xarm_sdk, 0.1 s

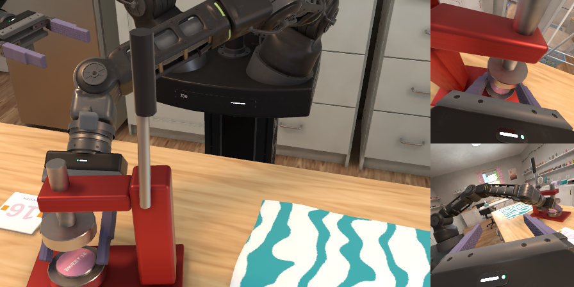R 417 -240 194, 25 97 -7, 96 -25 -8, 110. L 790 -37 53, 76 15 -63, 19 -98 0, 68. Camera 1233 286 567, -81 -22 -54, -26 97 0
right.set_servo_cartesian([416.9, -239.8, 193.6, -132.4, -84.1, 27.8])
right.set_gripper_position(850)
left.set_servo_cartesian([789.6, -37.0, 53.5, 180.0, -50.6, 11.0])
left.set_gripper_position(529)

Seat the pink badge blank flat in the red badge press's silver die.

right.set_servo_cartesian([416.9, -239.9, 193.6, -133.1, -84.1, 28.5])
left.set_servo_cartesian([782.1, -38.3, 56.8, 179.8, -50.7, 11.1])
